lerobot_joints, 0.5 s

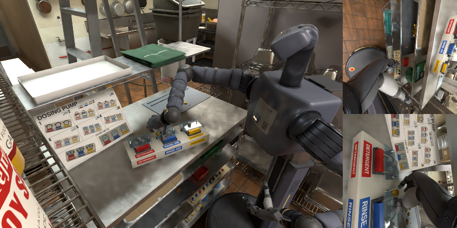R joints 92 32 -105 102 52 -104 85, 547 -227 106, -19 -44 -88, 91 -42 2, 17, tips 15 25 125, 15 69 125, 6 44 74, -10 40 66, -22 40 59. L joints -53 23 28 138 91 -78 61, 193 176 52, -13 -99 -5, -51 3 86, 96, tips 15 12 123, 21 -106 124, 4 -106 125, -13 -107 122, -28 -104 102. Torso joints 731. Base. Camera 608 601 771, -14 -82 -56, -98 18 -1
{"right_j1.pos": 92.4, "right_j2.pos": 32.1, "right_j3.pos": -105.2, "right_j4.pos": 102.0, "right_j5.pos": 52.2, "right_j6.pos": -104.3, "right_j7.pos": 84.6, "right_grip.pos": 18, "right_thumb_x.pos": 14.6, "right_thumb_y.pos": 24.6, "right_thumb_z.pos": 124.6, "right_index_x.pos": 15.3, "right_index_y.pos": 69.1, "right_index_z.pos": 125.4, "right_middle_x.pos": 6.4, "right_middle_y.pos": 43.8, "right_middle_z.pos": 74.2, "right_ring_x.pos": -9.6, "right_ring_y.pos": 40.1, "right_ring_z.pos": 66.0, "right_little_x.pos": -21.5, "right_little_y.pos": 39.6, "right_little_z.pos": 59.1, "left_j1.pos": -52.6, "left_j2.pos": 23.4, "left_j3.pos": 27.5, "left_j4.pos": 137.8, "left_j5.pos": 90.6, "left_j6.pos": -78.5, "left_j7.pos": 61.0, "left_grip.pos": 100, "left_thumb_x.pos": 15.1, "left_thumb_y.pos": 12.0, "left_thumb_z.pos": 123.1, "left_index_x.pos": 21.1, "left_index_y.pos": -105.7, "left_index_z.pos": 124.2, "left_middle_x.pos": 4.0, "left_middle_y.pos": -106.2, "left_middle_z.pos": 125.3, "left_ring_x.pos": -12.5, "left_ring_y.pos": -106.9, "left_ring_z.pos": 121.5, "left_little_x.pos": -28.1, "left_little_y.pos": -104.4, "left_little_z.pos": 102.2, "t1.pos": 731.0, "forward.pos": 0.0, "left.pos": 0.0, "turn_left.pos": 0.0}

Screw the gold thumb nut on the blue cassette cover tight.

{"right_j1.pos": 89.9, "right_j2.pos": 38.1, "right_j3.pos": -98.9, "right_j4.pos": 104.7, "right_j5.pos": 54.0, "right_j6.pos": -102.0, "right_j7.pos": 99.7, "right_grip.pos": 17, "right_thumb_x.pos": 14.6, "right_thumb_y.pos": 24.7, "right_thumb_z.pos": 124.6, "right_index_x.pos": 14.9, "right_index_y.pos": 68.5, "right_index_z.pos": 125.3, "right_middle_x.pos": 6.4, "right_middle_y.pos": 43.9, "right_middle_z.pos": 74.5, "right_ring_x.pos": -9.6, "right_ring_y.pos": 40.1, "right_ring_z.pos": 65.7, "right_little_x.pos": -21.4, "right_little_y.pos": 39.6, "right_little_z.pos": 59.2, "left_j1.pos": -52.5, "left_j2.pos": 23.3, "left_j3.pos": 27.3, "left_j4.pos": 137.6, "left_j5.pos": 90.5, "left_j6.pos": -78.4, "left_j7.pos": 60.8, "left_grip.pos": 100, "left_thumb_x.pos": 15.1, "left_thumb_y.pos": 12.0, "left_thumb_z.pos": 123.1, "left_index_x.pos": 21.1, "left_index_y.pos": -105.7, "left_index_z.pos": 124.2, "left_middle_x.pos": 4.0, "left_middle_y.pos": -106.2, "left_middle_z.pos": 125.3, "left_ring_x.pos": -12.5, "left_ring_y.pos": -106.9, "left_ring_z.pos": 121.5, "left_little_x.pos": -28.1, "left_little_y.pos": -104.4, "left_little_z.pos": 102.2, "t1.pos": 732.5, "forward.pos": 0.0, "left.pos": 0.0, "turn_left.pos": 0.0}
